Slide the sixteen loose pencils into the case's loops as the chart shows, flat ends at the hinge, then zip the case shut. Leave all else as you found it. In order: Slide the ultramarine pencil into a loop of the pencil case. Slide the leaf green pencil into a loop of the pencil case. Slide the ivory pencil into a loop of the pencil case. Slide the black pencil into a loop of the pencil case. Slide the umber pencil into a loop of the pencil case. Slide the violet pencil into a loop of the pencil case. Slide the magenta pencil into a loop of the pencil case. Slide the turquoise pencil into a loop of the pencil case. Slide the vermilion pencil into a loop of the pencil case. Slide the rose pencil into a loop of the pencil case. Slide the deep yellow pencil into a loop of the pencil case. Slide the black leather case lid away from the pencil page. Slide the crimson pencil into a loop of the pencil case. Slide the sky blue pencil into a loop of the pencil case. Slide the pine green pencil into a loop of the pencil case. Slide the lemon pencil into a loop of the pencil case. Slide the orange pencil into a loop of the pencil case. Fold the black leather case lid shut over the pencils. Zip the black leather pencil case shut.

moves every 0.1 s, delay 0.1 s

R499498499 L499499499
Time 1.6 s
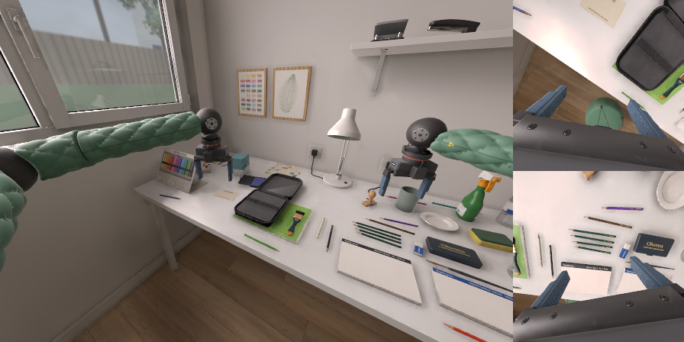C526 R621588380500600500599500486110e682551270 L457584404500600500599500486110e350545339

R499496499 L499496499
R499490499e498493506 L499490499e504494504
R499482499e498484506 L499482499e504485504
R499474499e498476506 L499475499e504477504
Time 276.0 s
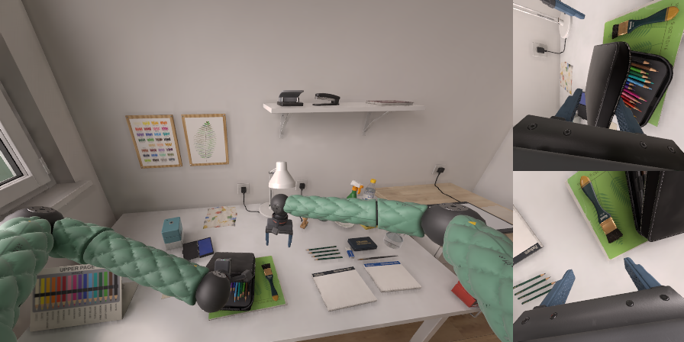C526 R523670402499600491401500511090e623582335 L471660361503567574498574433058e351587337

L500532485
L500529488
L500524491
L500520492
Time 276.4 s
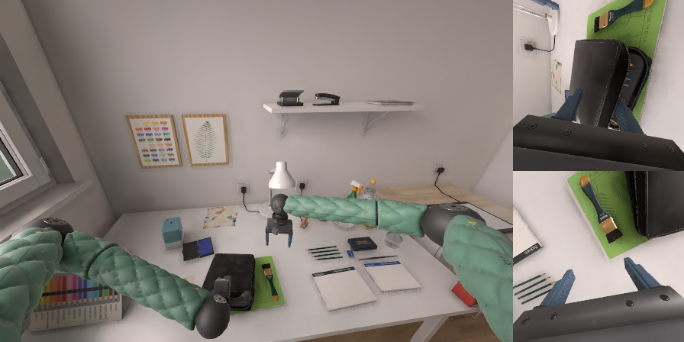C526 R523670402499600491401500511090e623582335 L471674355503567574498574433058e354596336

L501514492e506507502
L501509493
L501505495
L501503495
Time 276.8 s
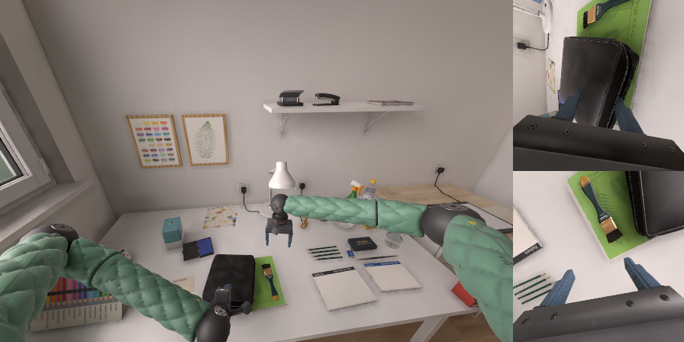C526 R523670402499600491401500511090e623582335 L471681352503567574498574433058e355600336

L501503495
L501504495
L500505494
L500506494
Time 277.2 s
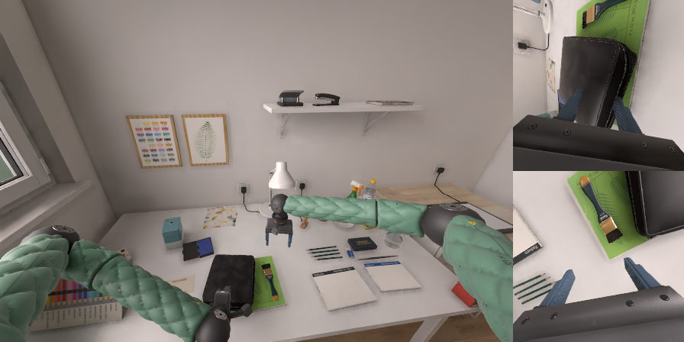C526 R523670402499600491401500511090e623582336 L471682351502566575498575434055e356601336

L500506494
L500505494
L500502492
L500498491
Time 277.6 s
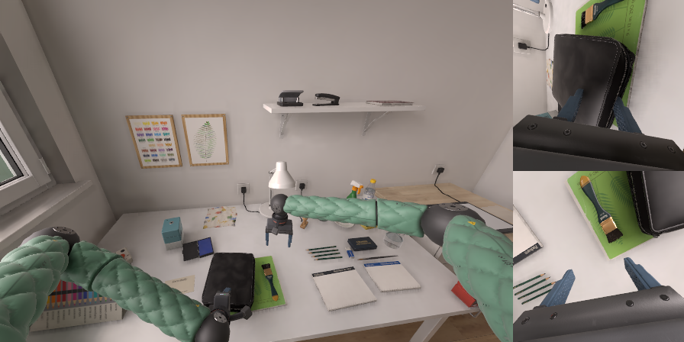C526 R523670402499600491401500511090e623582336 L470683350503566575498575434055e355602336

L501489491
L501482492
L501486493
L501494497
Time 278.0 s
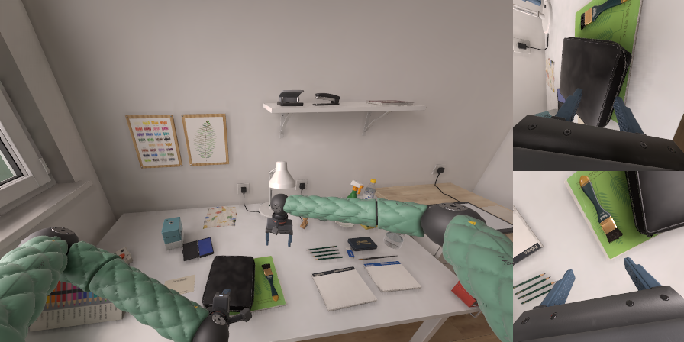C526 R523670402499600491401500511090e623582335 L470679347503567574498574433058e355601335

L501498499
hold
R500497499500500500486 L501497499500500500540
R500489499 L501491499500500500540e501493503
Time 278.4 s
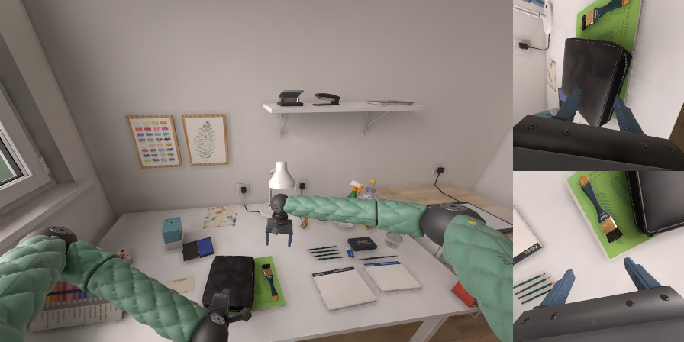C526 R523670402499600491401500511090e623582335 L470678346503567574498574433058e354601335

R498481499 L500483500499500501540e499487504
R490480499501499500500 L499475506495500501526e493478502
R479486500502498500500 L497471513490500501500e486471498
R465499502503497499500 L494473524481500501500e477473488
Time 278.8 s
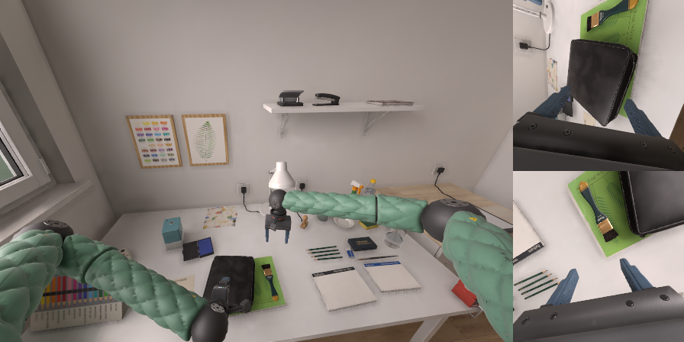C526 R519664402499600492400500510076e622579336 L470671348502571571497571429100e353596336

R455513503504497499500 L492479533474500501500e476484482
R450520503504497500500 L490481538470499500500e479491483
R453520503504497500500 L491481537470499500500e490501490
R464517502503497500500 L492480535471500500500e499499499
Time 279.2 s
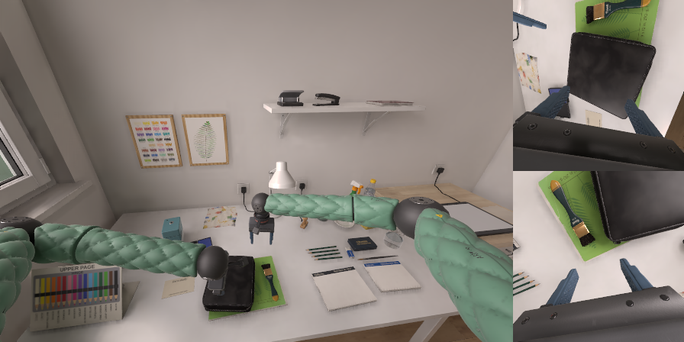C526 R501670404500600497400500505076e609582343 L466662363501592539497539408100e344588330

R478515500502498500500 L493482530473500500500
R490509499 L496483524478500500500
R497503498501500501500 L498487515485500500500
L498492507492500501500
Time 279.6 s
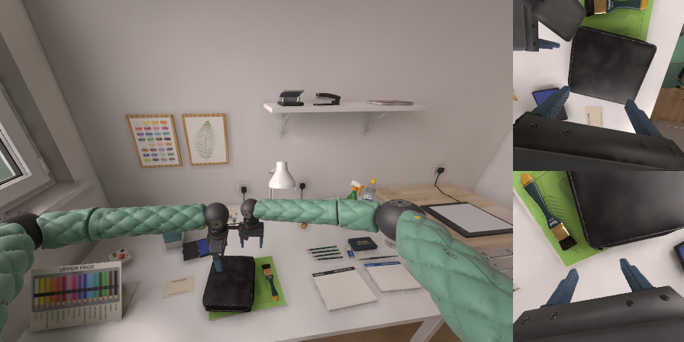C526 R492675404501600499400501503076e599586345 L464655375501600504497504400100e345585331

L499497502
L500500499
hold
hold
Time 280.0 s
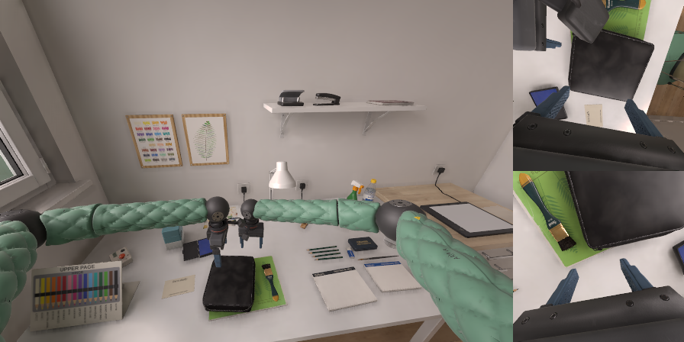C526 R492675404500600500400500503076e599586345 L463654377500600500497500400100e346584332

hold
hold
hold
R502498499
L501498498
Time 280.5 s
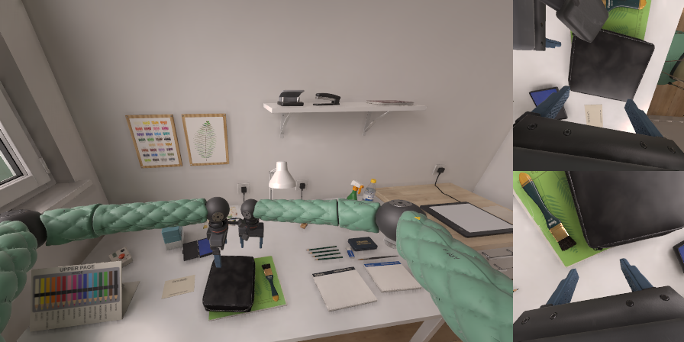C526 R492676404500600500400500503076e599586345 L463654376500600500497500400100e346584332

hold
hold
R500506497500500500460 L501506498
R499514495500500500460 L501514497
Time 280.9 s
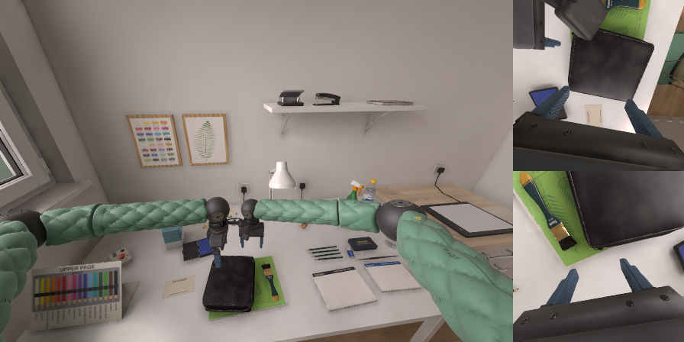C526 R492676404500600500400500503076e599586345 L463654376500600500497500400100e346584332

R498520495501500500460 L500525497
R498520496501500500460 L500532497
R499518496500500500481e490512500 L500536496
R500515497 L500534496
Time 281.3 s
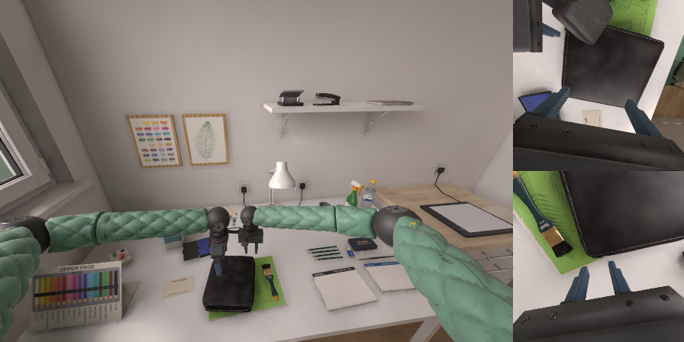C526 R491684402500600500400500503036e598591344 L463666375500600500497500400100e347589332

R501512496 L500529496
R501510495 L501523497e504510501
L501516499e505506503
R500500499 L501511499
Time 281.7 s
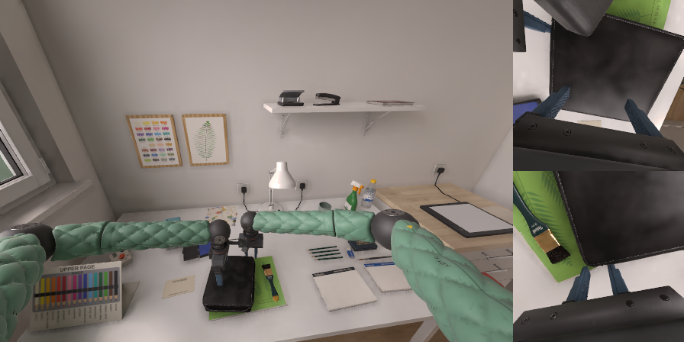C526 R491690401500600500400500503032e597593344 L463679374500600500497500400100e348595331

L500506499
hold
hold
hold
hold
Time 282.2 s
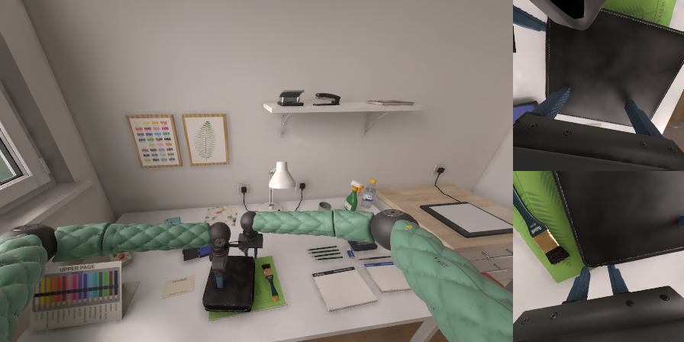C526 R491690401500600500400500503032e597594344 L463681375500600500497500400100e348595331

L501499499
L501502499
L501505499
L501507499
L501509499
hold
